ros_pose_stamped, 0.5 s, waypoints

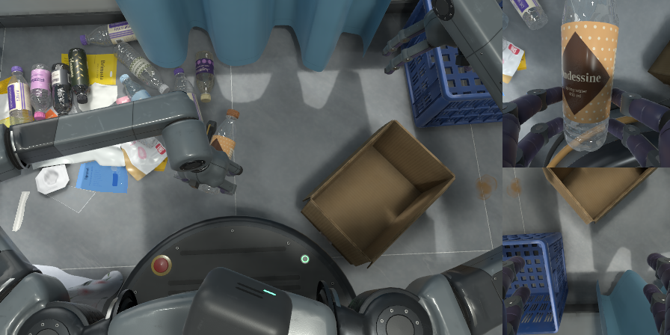R 603 -451 416, 0 0 -100, 0 100 0, 151, tips 22 -87 176, 22 87 176, -22 87 176, -22 -87 176. L 389 45 269, 2 -8 -100, -32 -94 7, 53, tips 22 36 176, 22 -36 176, -22 -37 175, -22 36 175. Camera 147 -39 1291, 25 -1 -97, -4 -100 0
right_pose: {position: {x: 0.6030, y: -0.4514, z: 0.4163}, orientation: {x: 0.000, y: -1.000, z: 0.000, w: 0.000}}
right_gripper: {position: 0.1513}
right_thumb: {thumb_x: 0.0221, thumb_y: -0.0874, thumb_z: 0.1760}
right_index: {index_x: 0.0221, index_y: 0.0873, index_z: 0.1760}
right_middle: {middle_x: -0.0221, middle_y: 0.0873, middle_z: 0.1760}
right_ring: {ring_x: -0.0221, ring_y: -0.0872, ring_z: 0.1760}
left_pose: {position: {x: 0.3893, y: 0.0449, z: 0.2688}, orientation: {x: 0.986, y: -0.164, z: 0.017, w: 0.037}}
left_gripper: {position: 0.0528}
left_thumb: {thumb_x: 0.0221, thumb_y: 0.0363, thumb_z: 0.1755}
left_index: {index_x: 0.0221, index_y: -0.0357, index_z: 0.1756}
left_middle: {middle_x: -0.0221, middle_y: -0.0365, middle_z: 0.1753}
left_ring: {ring_x: -0.0221, ring_y: 0.0358, ring_z: 0.1755}

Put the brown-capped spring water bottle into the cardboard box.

right_pose: {position: {x: 0.6029, y: -0.4514, z: 0.4163}, orientation: {x: 0.000, y: -1.000, z: 0.000, w: 0.000}}
right_index: {index_x: 0.0221, index_y: 0.0872, index_z: 0.1761}
right_middle: {middle_x: -0.0221, middle_y: 0.0872, middle_z: 0.1761}
right_ring: {ring_x: -0.0221, ring_y: -0.0872, ring_z: 0.1761}
left_pose: {position: {x: 0.3347, y: -0.1431, z: 0.2983}, orientation: {x: 0.986, y: -0.125, z: 0.004, w: 0.115}}
left_gripper: {position: 0.0384}
left_thumb: {thumb_x: 0.0221, thumb_y: 0.0290, thumb_z: 0.1740}
left_index: {index_x: 0.0221, index_y: -0.0253, index_z: 0.1734}
left_middle: {middle_x: -0.0221, middle_y: -0.0258, middle_z: 0.1733}
left_ring: {ring_x: -0.0221, ring_y: 0.0244, ring_z: 0.1731}
